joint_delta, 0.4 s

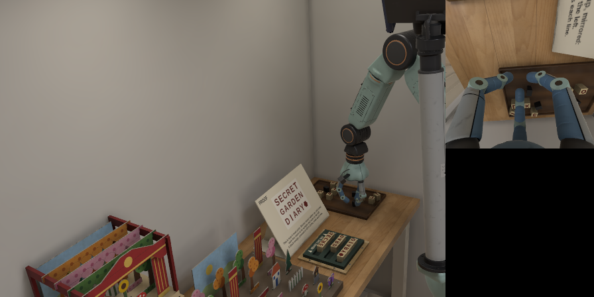R joints -9 29 119 -1 25 15, 407 75 69, 1 2 -100, 100 -8 1, 28, tips 0 -22 147, 19 11 147, -19 11 147. Torso joints 287. Base. Camera -822 1017 943, 86 -33 -39, -40 -91 -10

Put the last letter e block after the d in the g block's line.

R599569347511589638499i500500500m500500500
